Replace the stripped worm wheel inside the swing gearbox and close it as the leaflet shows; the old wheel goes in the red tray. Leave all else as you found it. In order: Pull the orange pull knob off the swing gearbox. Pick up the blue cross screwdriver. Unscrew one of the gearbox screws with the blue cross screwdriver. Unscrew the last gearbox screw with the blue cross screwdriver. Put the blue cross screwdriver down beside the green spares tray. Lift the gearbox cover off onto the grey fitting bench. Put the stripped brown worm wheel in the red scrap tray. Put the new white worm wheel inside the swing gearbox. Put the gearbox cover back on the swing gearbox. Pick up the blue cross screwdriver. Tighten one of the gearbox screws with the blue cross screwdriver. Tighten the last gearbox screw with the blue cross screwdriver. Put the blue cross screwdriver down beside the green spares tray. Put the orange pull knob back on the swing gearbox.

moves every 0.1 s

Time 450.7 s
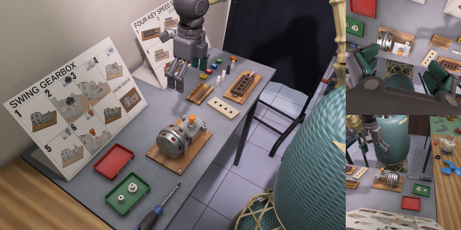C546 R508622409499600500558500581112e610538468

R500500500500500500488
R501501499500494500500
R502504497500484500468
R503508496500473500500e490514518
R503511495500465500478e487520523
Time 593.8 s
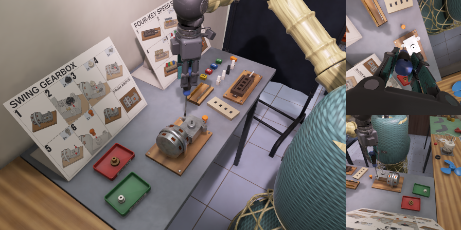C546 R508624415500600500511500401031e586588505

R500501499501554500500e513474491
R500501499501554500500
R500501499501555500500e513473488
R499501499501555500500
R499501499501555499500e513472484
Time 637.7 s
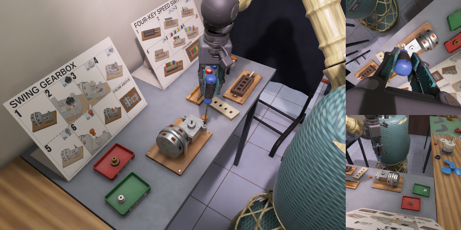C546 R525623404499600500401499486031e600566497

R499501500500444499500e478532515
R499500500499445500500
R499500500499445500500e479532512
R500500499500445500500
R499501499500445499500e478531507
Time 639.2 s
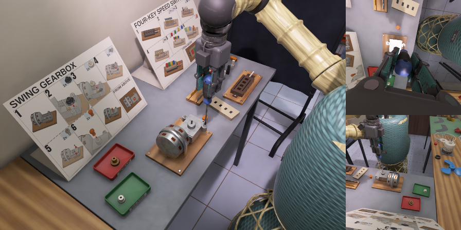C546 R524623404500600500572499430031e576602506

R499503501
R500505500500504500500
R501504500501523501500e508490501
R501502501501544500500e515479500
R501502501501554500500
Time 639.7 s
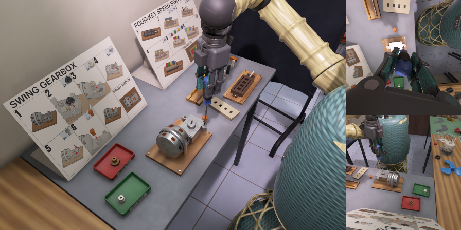C546 R524624404500600500544500410031e580598506

R501502501501556500500e520470497
R501502500501555500500
R501502500501555500500e519469493
R501502499501555500500
R501502499501555500500e519469490
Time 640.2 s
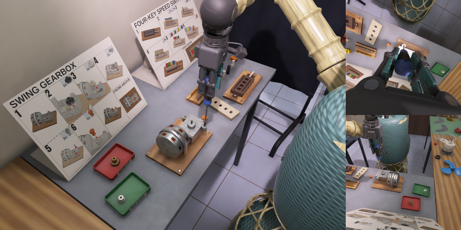C546 R525625404500600500443500418031e591580503

R501502499501556500500
R501502499501555500500e520470487
R501502499501555500500
R500502499501555499500e519469482
R500502499501555499500e518469480
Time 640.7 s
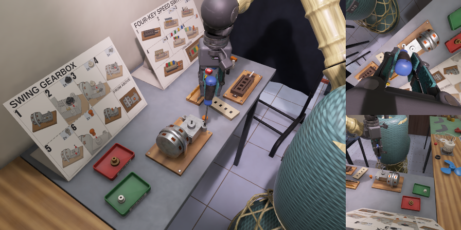C546 R525625404500600499400500510031e602564496

R500502498501557500500e519467477
R500502498501558500500
R500502498501558499500e520467470
R500502499501558499500
R500502499501558499500e519468465
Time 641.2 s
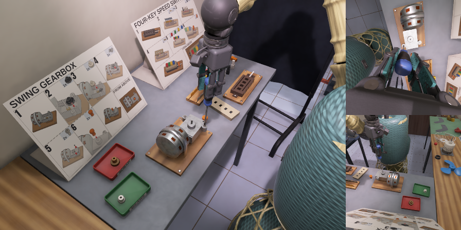C546 R525625403499600499464500593031e614546481

R500502499501558499500
R499502499501557499500e517469457
R499502499501558499500
R499502499501558499500e517472449
R500502500501558500500
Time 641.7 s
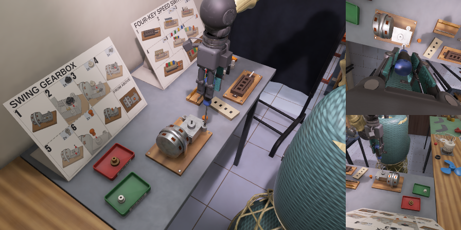C546 R524625403500600499568501573031e624530458

R500502500501558500500e515476442
R500500500502547499500e510483453
R499496500502523499500e504494479
R500494500501498499500e497505515
R501496500500478500500e491512536
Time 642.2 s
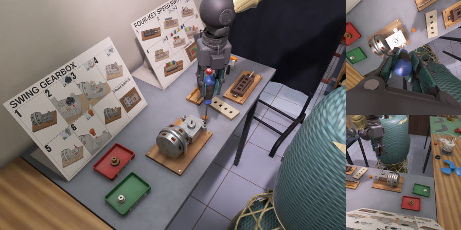C546 R524624403500600500598500522031e629524444

R500499500499467500500e489515540
R500500499500460500500
R500500499500451500500e484523544
R500500499499444499500
R500500500499443499500e478530547
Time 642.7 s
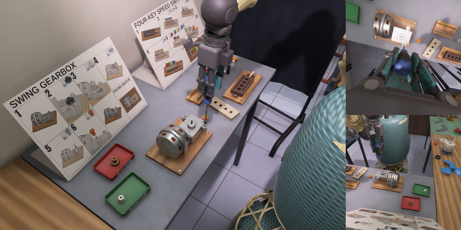C546 R524623403500600500549500587031e621535467

R501500499500445500500
R501500499500450500500e482527533
R500500500499455499500
R500501501499454499500e487521521
R501500500500448500500
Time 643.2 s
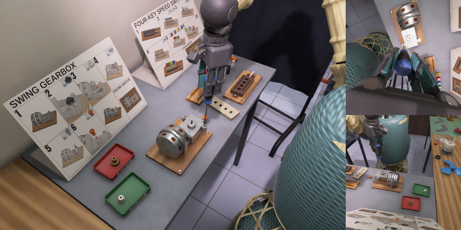C546 R525623403500600500456500590031e611549484

R501499499500443500500e481529525
R500500500499442500500
R499502501499443499500e478534524
R500500500500444499500
R500500501500445500500e479532518
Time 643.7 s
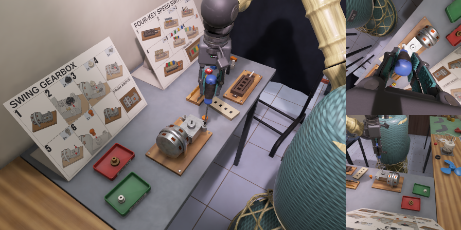C546 R525623404500600500400500502031e600566497

R500500501499445500500
R499500501499445499500e479532514
R499500500500445499500
R499501499500445500500e478531509
R499500499499445500500
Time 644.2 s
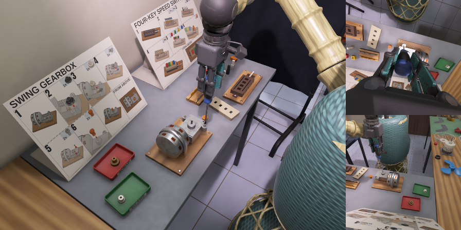C546 R525623404500600500449500414031e589583504

R498500500499445500500e479531506
R499500499500445500500e478532504
R499501499500445500500
R499500499500445499500e479530501
R499499499500449499500
